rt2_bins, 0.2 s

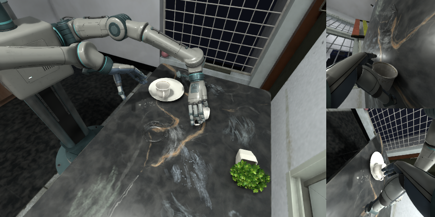R 491 172 115, 55 0 -84, -3 100 -2, 93, tips 18 -12 122, 21 107 118, 4 105 123, -13 105 119, -28 102 98. L 760 286 38, 45 12 -89, -24 97 1, 93, tips 19 12 121, 24 -127 106, 4 -104 123, -12 -98 120, -17 -29 64. Camera 875 -177 546, -37 56 -74, 83 56 1

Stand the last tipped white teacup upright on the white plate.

0 128 128 128 128 128 128 0 128 128 128 128 128 128 128 128 128 128 128 128 128 128 128 128 128 128 128 128 128 11 126 115 130 128 128 128 128 137 129 128 137 129 128 128 128
